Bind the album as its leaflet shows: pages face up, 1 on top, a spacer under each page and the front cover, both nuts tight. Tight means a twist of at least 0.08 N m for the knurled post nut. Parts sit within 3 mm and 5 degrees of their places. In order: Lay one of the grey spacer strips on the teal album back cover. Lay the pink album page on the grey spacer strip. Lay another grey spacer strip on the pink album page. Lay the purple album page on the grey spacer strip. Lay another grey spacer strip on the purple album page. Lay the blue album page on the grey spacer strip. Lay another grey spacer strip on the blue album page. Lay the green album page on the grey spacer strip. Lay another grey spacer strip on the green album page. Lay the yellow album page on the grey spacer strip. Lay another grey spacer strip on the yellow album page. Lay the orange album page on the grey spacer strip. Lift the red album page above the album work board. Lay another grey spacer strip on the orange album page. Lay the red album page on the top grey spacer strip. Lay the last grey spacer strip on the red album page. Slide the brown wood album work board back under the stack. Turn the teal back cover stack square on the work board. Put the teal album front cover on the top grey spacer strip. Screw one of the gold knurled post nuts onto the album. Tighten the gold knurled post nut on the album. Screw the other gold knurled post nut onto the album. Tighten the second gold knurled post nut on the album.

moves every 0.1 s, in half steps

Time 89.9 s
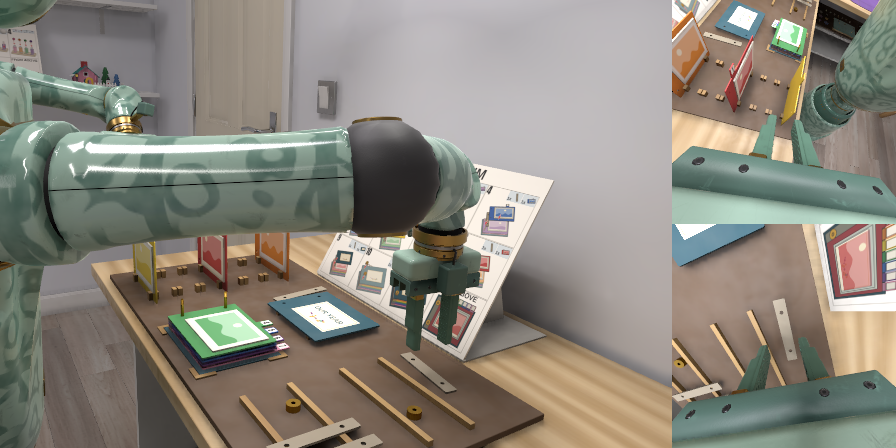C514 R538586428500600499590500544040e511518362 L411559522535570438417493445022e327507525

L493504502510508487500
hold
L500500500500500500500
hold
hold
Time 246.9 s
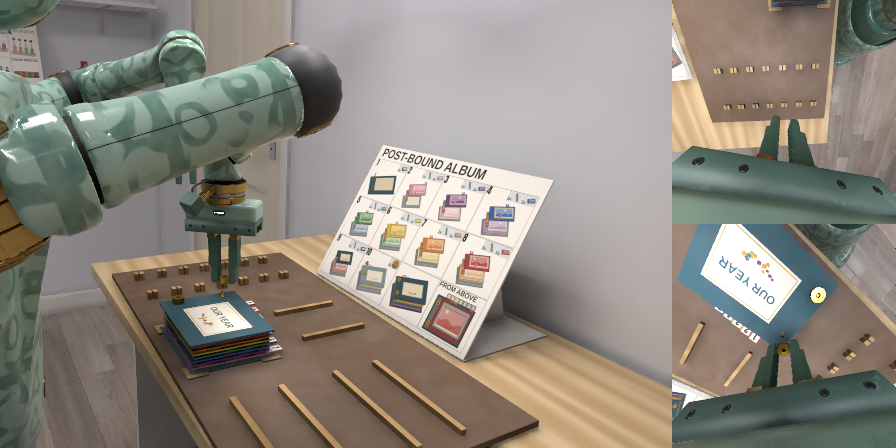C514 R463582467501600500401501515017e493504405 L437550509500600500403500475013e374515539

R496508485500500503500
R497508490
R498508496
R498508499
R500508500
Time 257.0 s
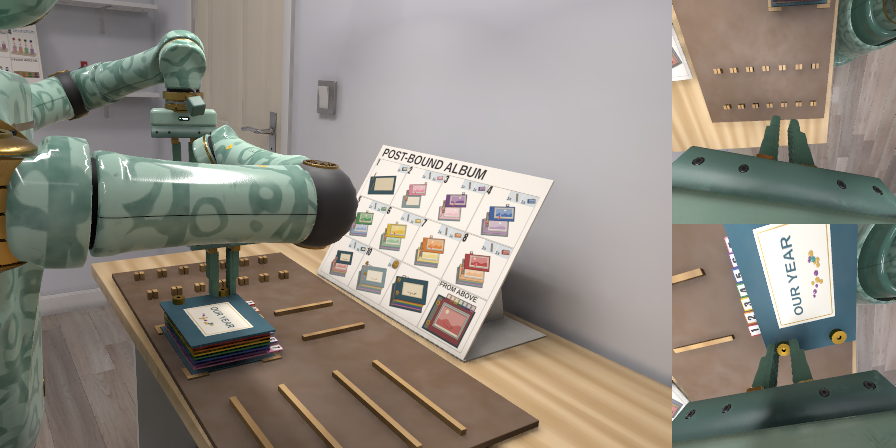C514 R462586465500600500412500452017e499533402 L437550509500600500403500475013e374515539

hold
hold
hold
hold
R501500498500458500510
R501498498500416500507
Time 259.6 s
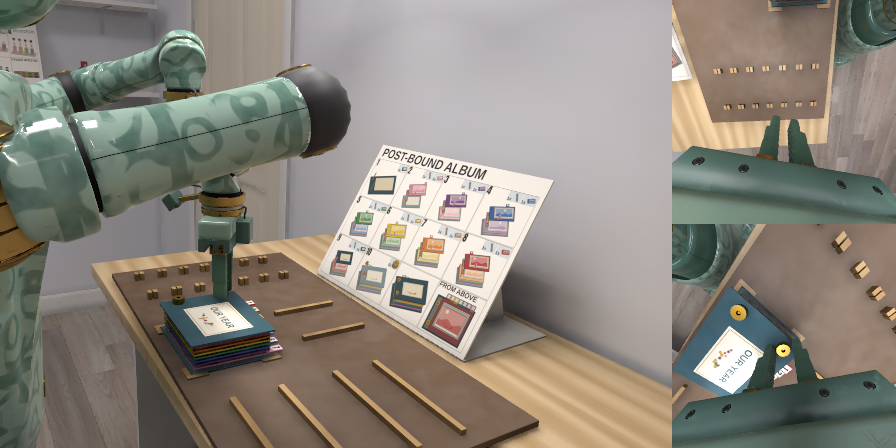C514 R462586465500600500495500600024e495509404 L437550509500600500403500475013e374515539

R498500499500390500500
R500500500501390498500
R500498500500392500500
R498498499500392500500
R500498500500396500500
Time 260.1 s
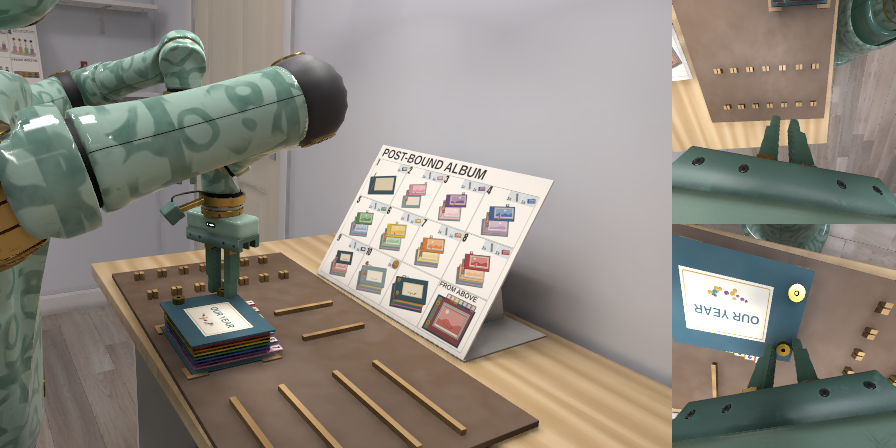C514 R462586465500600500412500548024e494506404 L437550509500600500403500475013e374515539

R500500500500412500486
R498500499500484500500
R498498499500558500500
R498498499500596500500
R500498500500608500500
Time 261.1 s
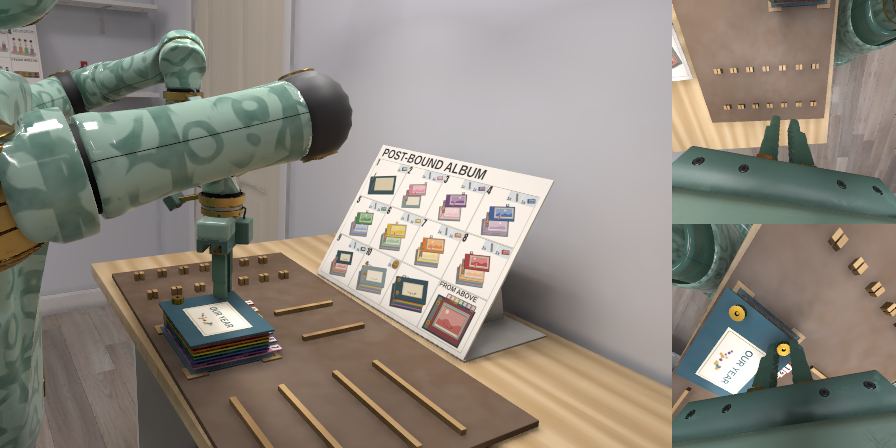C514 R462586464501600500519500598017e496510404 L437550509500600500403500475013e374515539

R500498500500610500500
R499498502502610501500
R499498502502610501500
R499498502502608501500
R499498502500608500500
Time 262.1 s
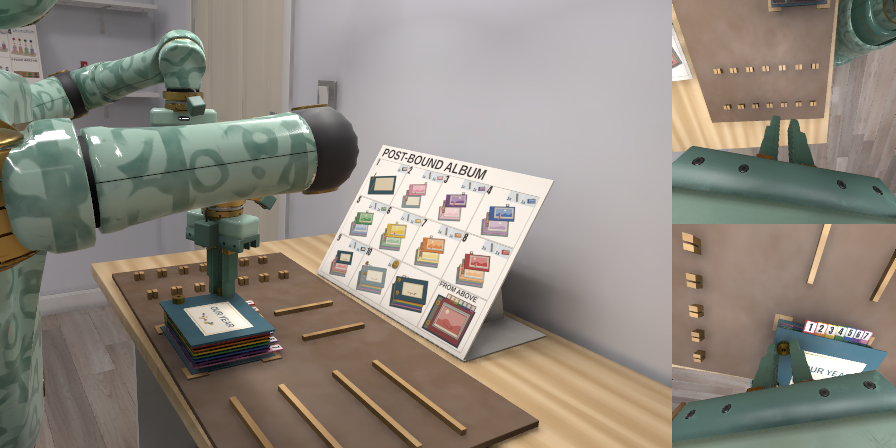C514 R462586464499600499584500446017e498518403 L437550509500600500403500475013e374515539

R502500501501610498500
R502500501501608498500
R503500500500608500500
R503500500500610500500e504532495
R503500500500610500500
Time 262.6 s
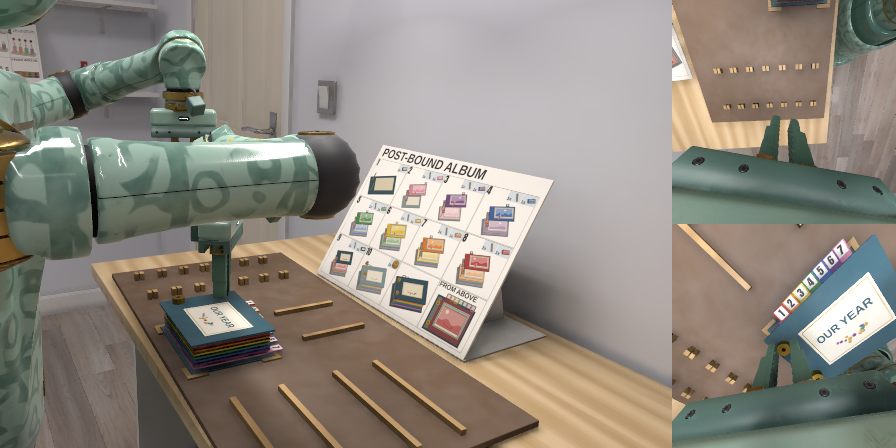C514 R462586465499600500487500401017e499525402 L437550509500600500403500475013e374515539

R503500500500608500500
R503500500500608500500
R503500500500606500500
R503500500500594500500
R503500500500558500500
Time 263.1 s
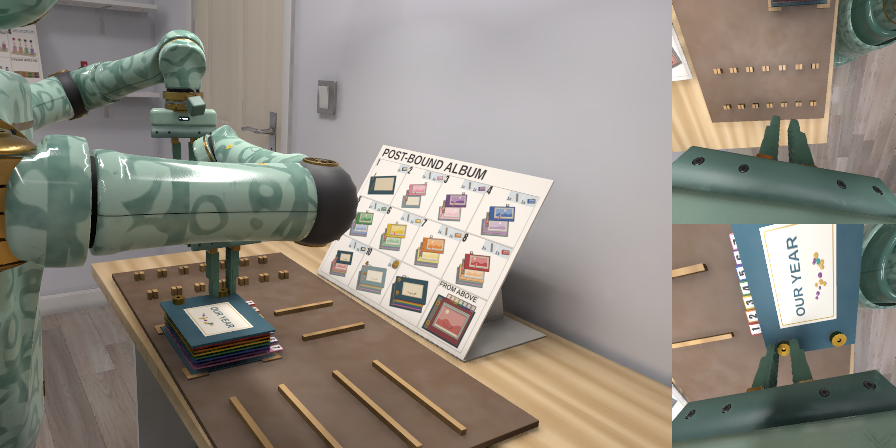C514 R462586465499600500413500450017e499532402 L437550509500600500403500475013e374515539

hold
hold
hold
R501500498501460498510
R501500498501418498507
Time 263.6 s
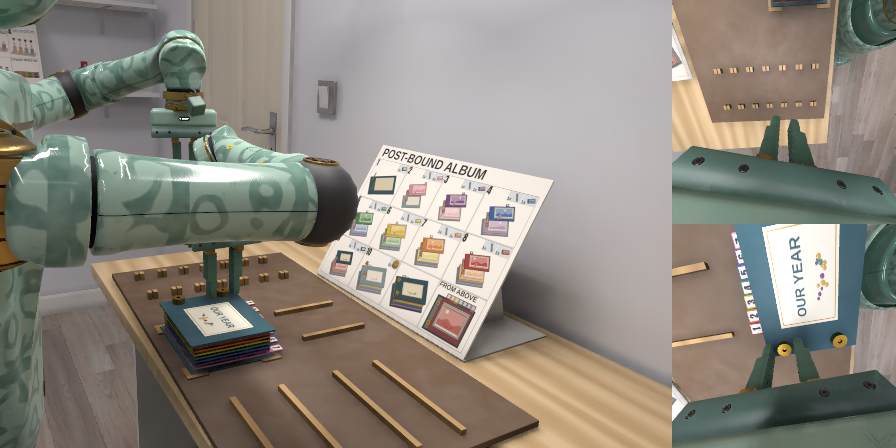C514 R462586465500600501417500444027e499532401 L437550509500600500403500475013e374515539

R500498497498396499500
R498498499498392499500
R498498499500390500500
R498498499500390500500
R498498499500392500500
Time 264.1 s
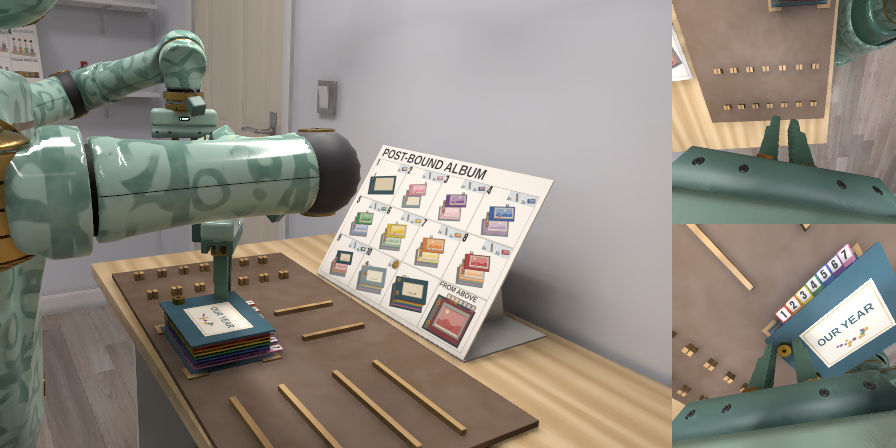C514 R462586465500600500502500400024e499524402 L437550509500600500403500475013e374515539

R500498500500390500500
R500498500501390498500
R498500499501392498500
R498500499500392500500
R500498500500392500500
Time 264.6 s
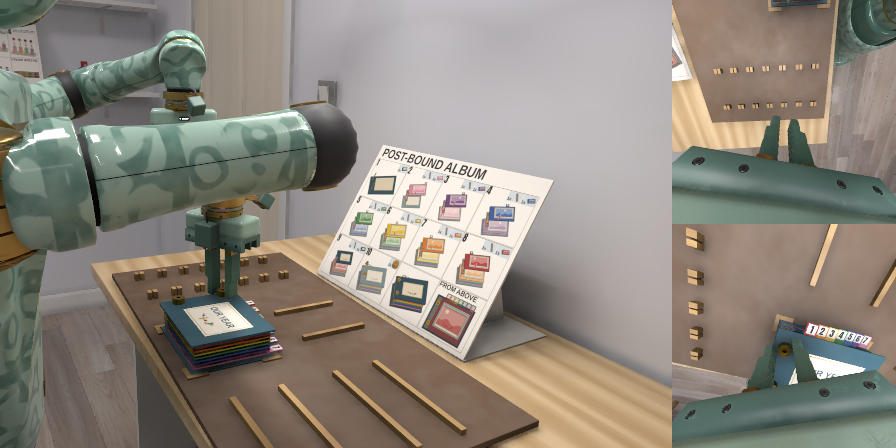C514 R462586465500600500587500450024e498517403 L437550509500600500403500475013e374515539

R500498500500392500500
R500498497500390500500
R498498499500390500500
R500498500500390500500
R500498500500392500500
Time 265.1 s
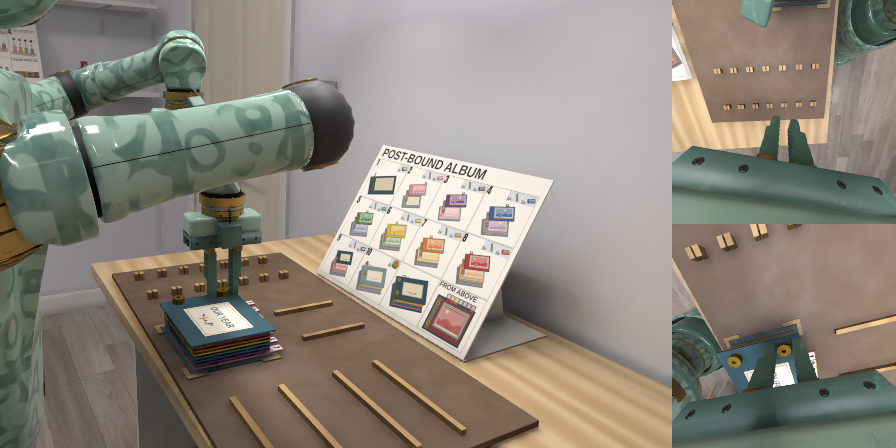C514 R462586465500600500582500557024e496512403 L437550509500600500403500475013e374515539

R500500500500392500500
R498500499500392500500
R498498499500390500500
R498498499500390500500
R500498500500390500500
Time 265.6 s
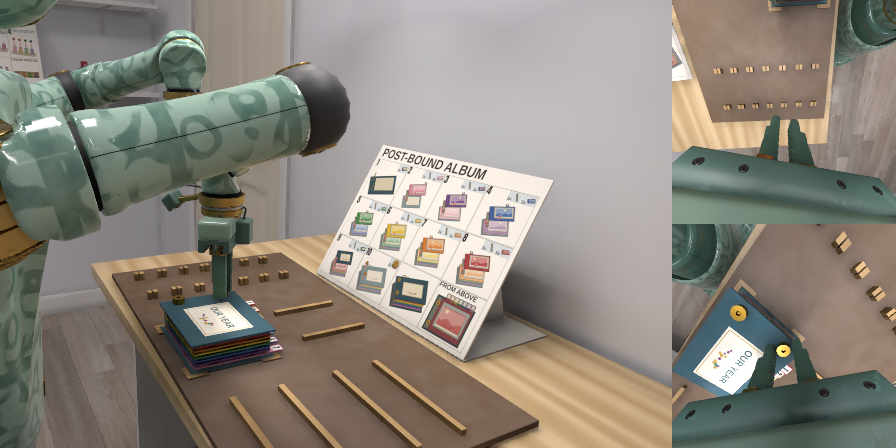C514 R462586465500600500495500600024e495508404 L437550509500600500403500475013e374515539

R500500500500390500500
R500498500500392500500
R498498499500392500500
R498498499501392498500
R498500499501394498500
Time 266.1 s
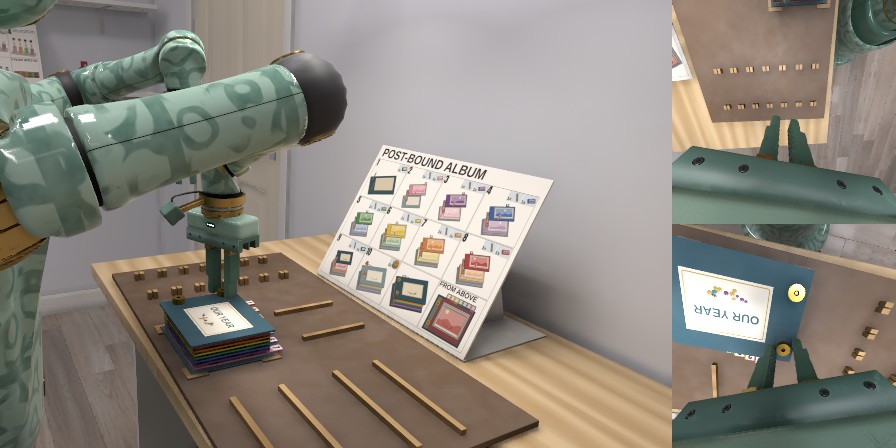C514 R462586465500600500412500548024e494505404 L437550509500600500403500475013e374515539

R498500499500412500486
R500498500500484500500
R500498500500558500500
R500498500500596500500e507516498
R500498500500608500500
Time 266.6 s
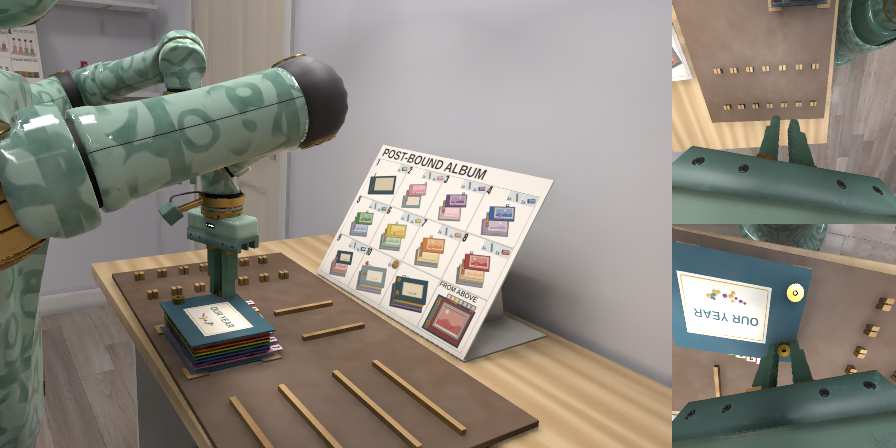C514 R462586465500600500420500560017e494506404 L437550509500600500403500475013e374515539

R500498500500610500500
R500498500500610500500
R500498500502608501500
R500498500502610501500
R500498500500610500500
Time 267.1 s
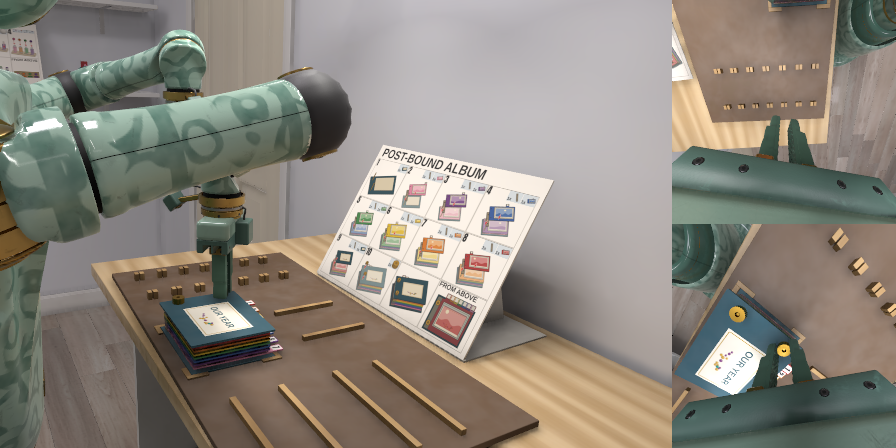C514 R462586465501600500520500598017e496509404 L437550509500600500403500475013e374515539

R500498500500610500500
R500498500502608501500
R500498500502610501500
R500498500500610500500
R500498500500610500500
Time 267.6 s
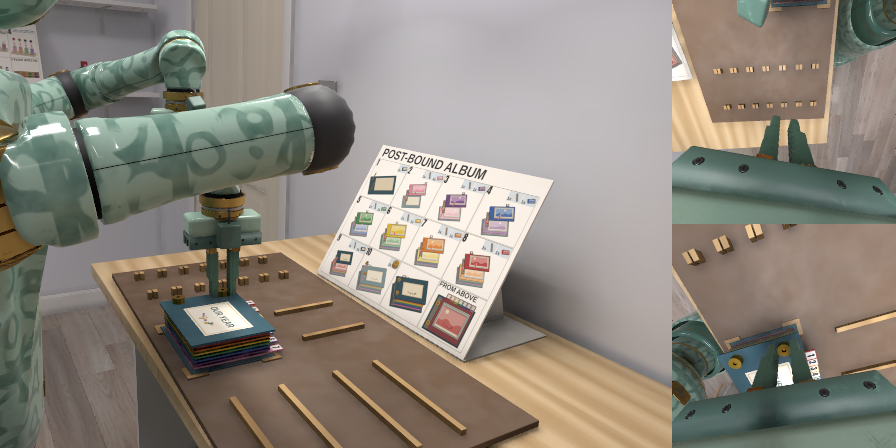C514 R462586465500600499594500534017e497513403 L437550509500600500403500475013e374515539

R500498500500610500500
R500498500500610500500
R500498500500610500500
R500500500500608500500
R500500500500608500500
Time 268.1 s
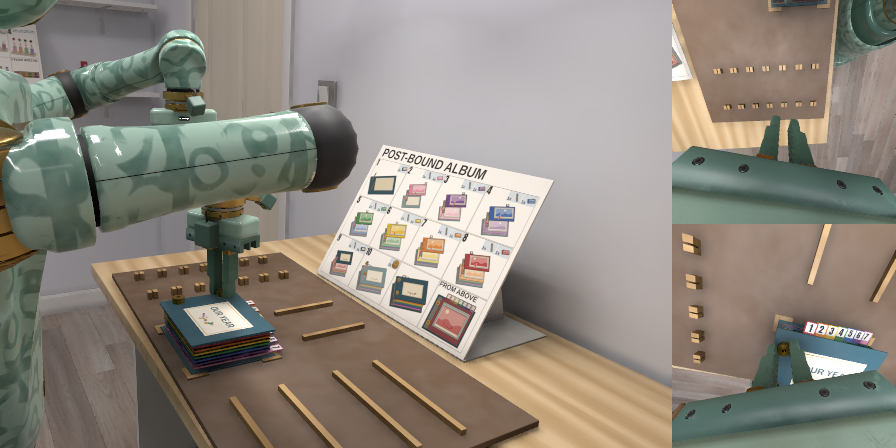C514 R462586465500600499578500438017e498518403 L437550509500600500403500475013e374515539

R500498500500610500500
R501498498502610501500
R501498498502610501500
R501500498500610500500e504530495
R500500500500608500500
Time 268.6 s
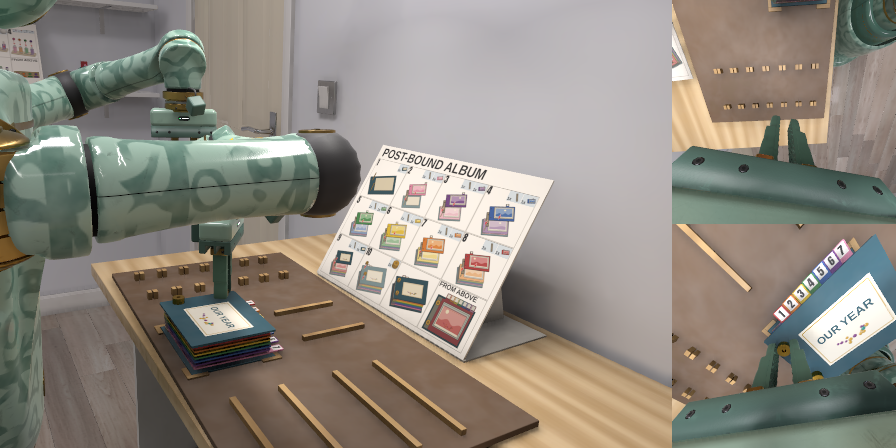C514 R462586464500600500497500400017e499524402 L437550509500600500403500475013e374515539

R502500501500608500500
R502500501500610500500
R500500500500606500500
R500500500500594500500
R500500500500558500500
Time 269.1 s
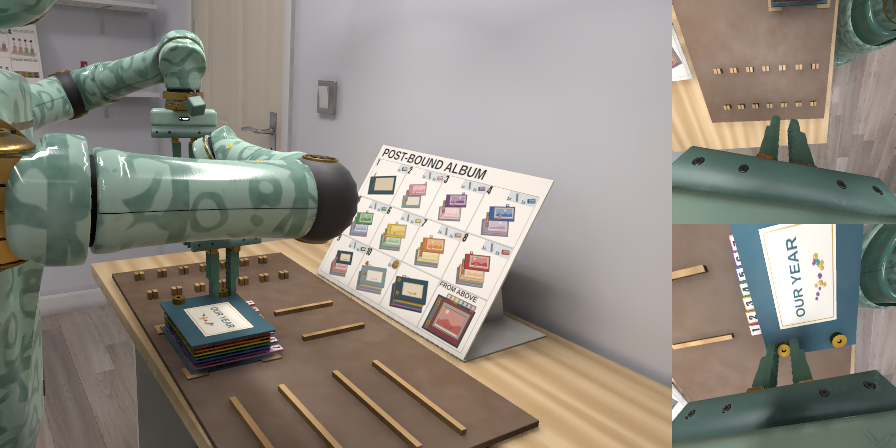C514 R462586465500600500413500451017e499531402 L437550509500600500403500475013e374515539

hold
hold
hold
R500498500500458500510
R500498500500416500507
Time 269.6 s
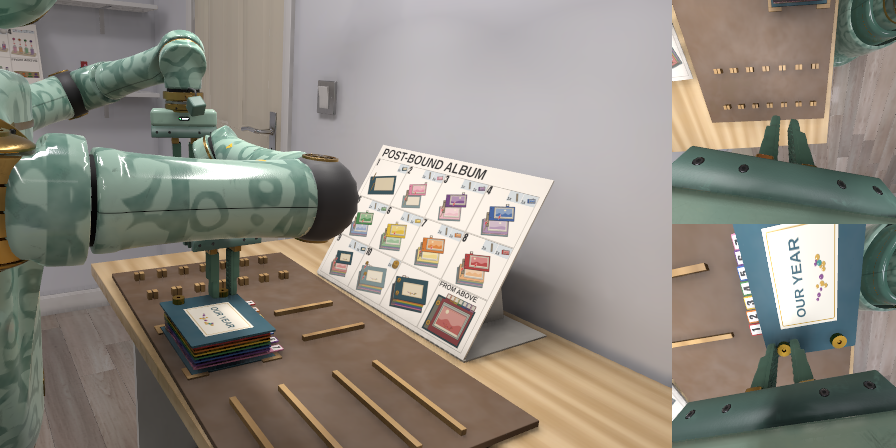C514 R462586465500600500417500444018e499531402 L437550509500600500403500475013e374515539

R500498500500394500500
R498500499500390500500
R498500499500390500500
R498498499500390500500
R498498499501388498500
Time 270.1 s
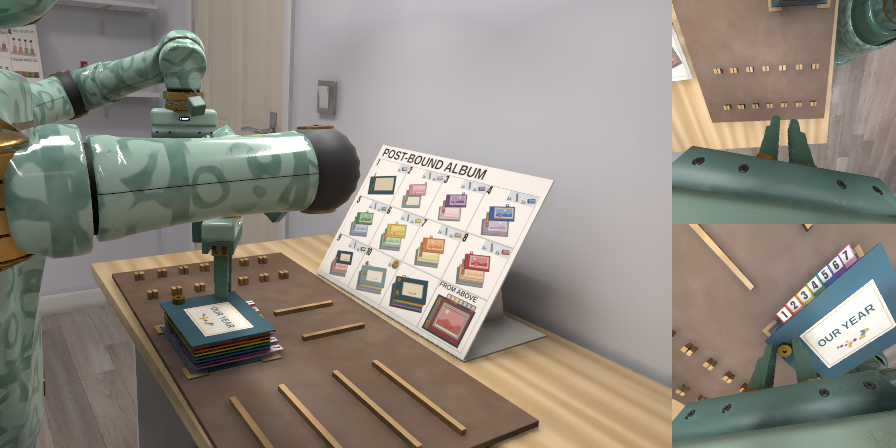C514 R462586465500600500513500401024e499523402 L437550509500600500403500475013e374515539

R498498499501390498500
R500498500500390500500
R500498500500390500500
R498498499500390500500
R498498499500390500500
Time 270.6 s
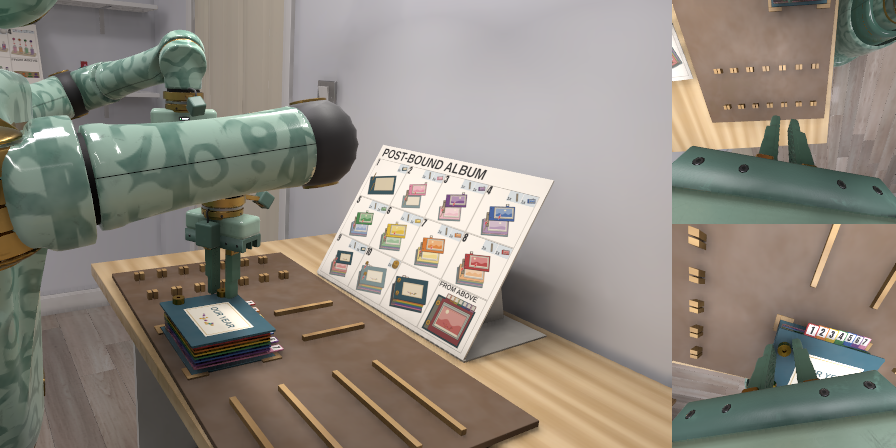C514 R462586465500600500592500461024e498516403 L437550509500600500403500475013e374515539

R500500500500390500500
R500498500500390500500
R498498499500390500500
R498498499500388500500
R498500499500388500500
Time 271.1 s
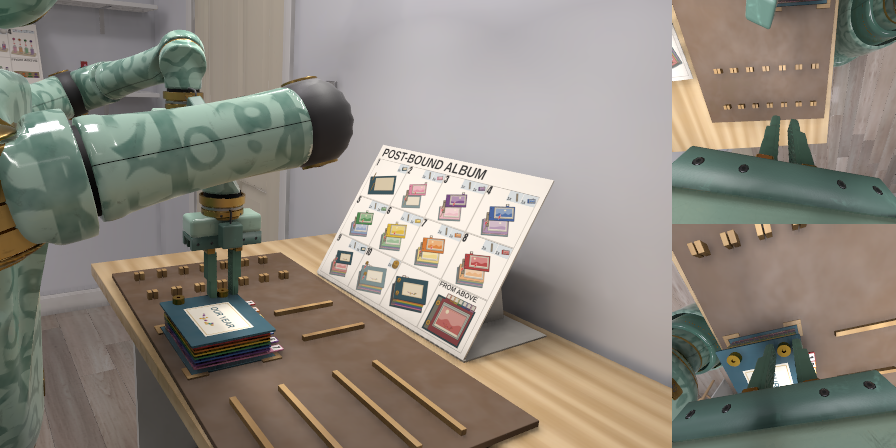C514 R462586465500600499581500559024e496511404 L437550509500600500403500475013e374515539

R500500500500390500500
R500498500500390500500
R498498499500390500500
R498498499500390500500
R498500499500390500500
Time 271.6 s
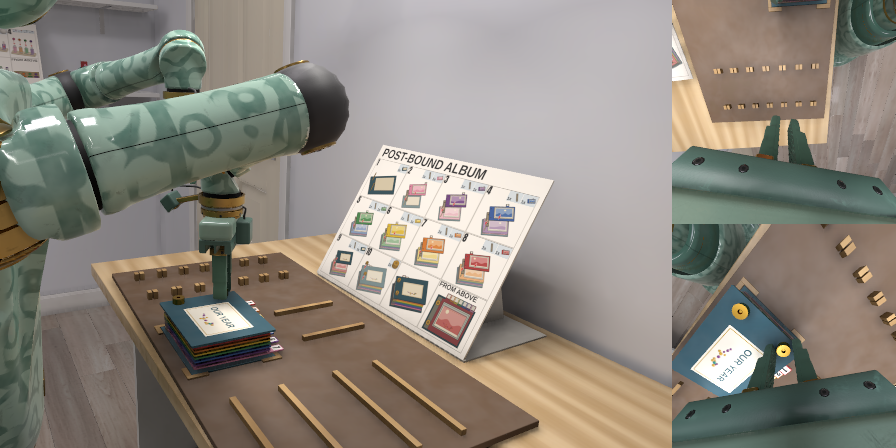C514 R462586465500600500490500600024e495508404 L437550509500600500403500475013e374515539

R500500500500394500500
R500498500500412500486
R500498500500482500500
R498498499500554500500e506510495
R498498499500592500500
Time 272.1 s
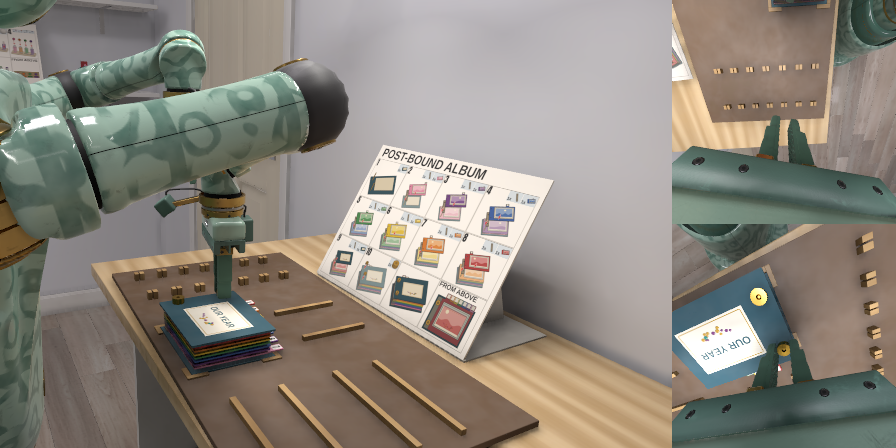C514 R462586465500600500472500596017e495507404 L437550509500600500403500475013e374515539

R498500499500602500500
R500500500500606500500
R500500500502606501500
R500500500502604501500
R500500500500604500500
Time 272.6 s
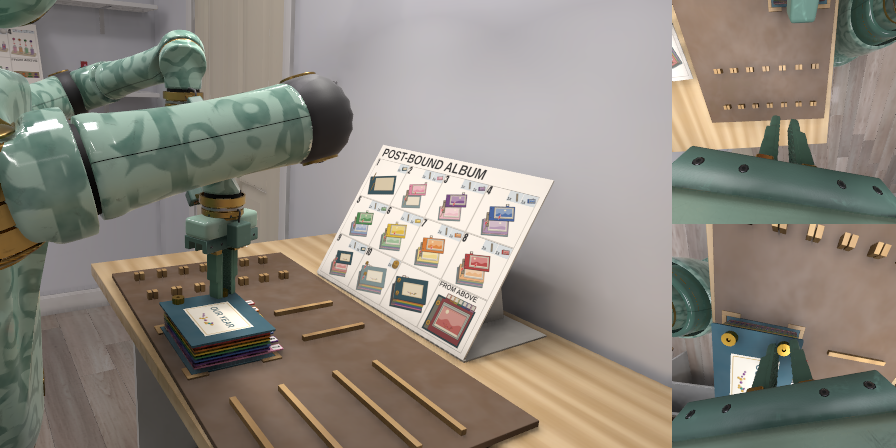C514 R462586465500600500564500577017e496510404 L437550509500600500403500475013e374515539

R500500500500604500500
R500500500500606500500
R500500500500604500500
R500500500500604500500
R500500500500606500500
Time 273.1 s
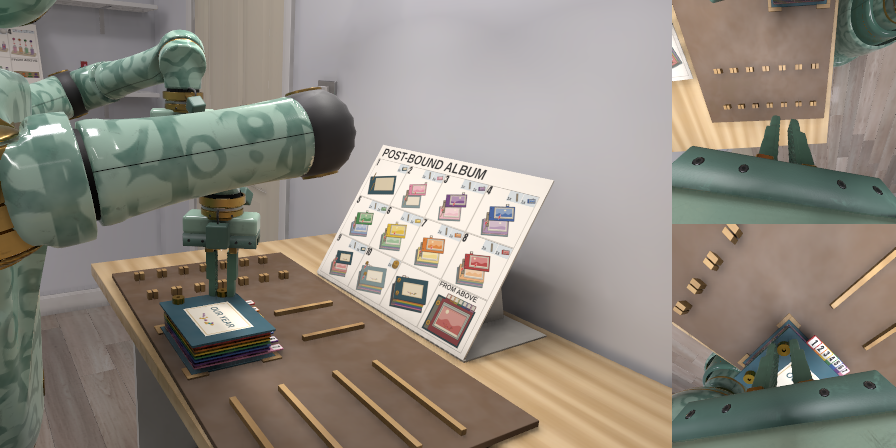C514 R462586465500600499600500499017e497514403 L437550509500600500403500475013e374515539

R500498500500604500500
R500500500502604501500e507528498
R500500500502604501500
R500500500500604500500
R500500500499606502500
